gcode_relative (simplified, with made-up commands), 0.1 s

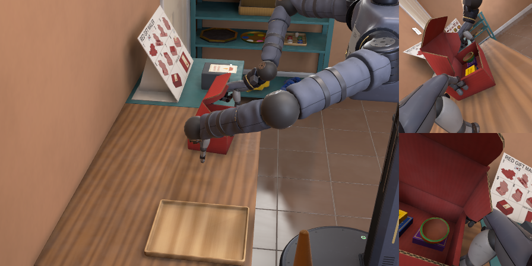R 527 -154 843, 27 20 -94, 95 -23 22, 71, tips 13 3 124, 23 89 125, 6 89 125, -10 40 66, -21 39 60. L 560 126 845, 3 -24 -97, -11 96 -24, 70, tips 15 -4 124, 25 -91 126, 6 -87 125, -10 -40 66, -21 -39 59. Base. Camera 361 1552 1763, 13 -85 -51, -99 -15 0

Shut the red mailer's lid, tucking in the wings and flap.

T1 G91 G1 X2.4 Y6.9 Z-0.1 A0.3 B0.0 C1.6 S57.3
T1 M100 (thumb) -0.7 2.2 0.4
T1 M100 (index) 0.0 -1.0 0.5
T1 M100 (ring) 0.0 0.0 -1.0
T1 M100 (little) 0.5 0.0 -1.1
T2 G91 G1 X-4.3 Y7.2 Z0.1 A-0.1 B-0.2 C-0.1 S72.7
